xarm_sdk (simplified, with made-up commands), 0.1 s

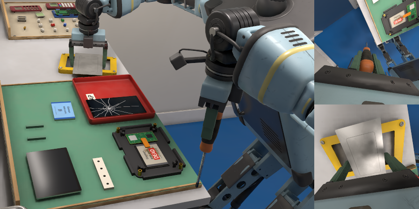R 424 -519 24, -3 0 -100, -97 25 3, 99. L 361 220 248, 0 -1 -100, -64 -77 1, 29. Base. Camera 758 813 708, -36 -78 -52, -93 35 13
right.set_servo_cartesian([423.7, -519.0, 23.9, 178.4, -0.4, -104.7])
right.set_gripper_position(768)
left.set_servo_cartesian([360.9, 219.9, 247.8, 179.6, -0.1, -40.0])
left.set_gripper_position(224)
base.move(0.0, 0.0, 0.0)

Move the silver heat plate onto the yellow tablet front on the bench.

right.set_servo_cartesian([423.9, -519.1, 23.0, 178.0, -0.5, -104.6])
right.set_gripper_position(850)
left.set_servo_cartesian([361.1, 219.7, 248.1, 179.6, 0.0, -40.0])
left.set_gripper_position(1)
base.move(-0.1, 0.0, 0.0)
